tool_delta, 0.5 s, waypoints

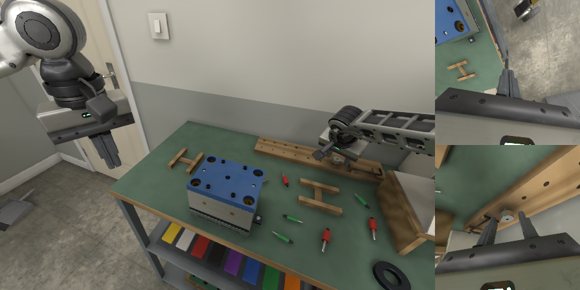R 409 394 459, 41 85 32, -61 0 79, 46. L -198 223 253, 0 100 1, -82 1 -57, 0. Base. Head 11 36. Camera 445, 0 59 80, 100 0 0

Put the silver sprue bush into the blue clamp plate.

R500500500500500500454 L500500500500500500505 B500500500 E500500
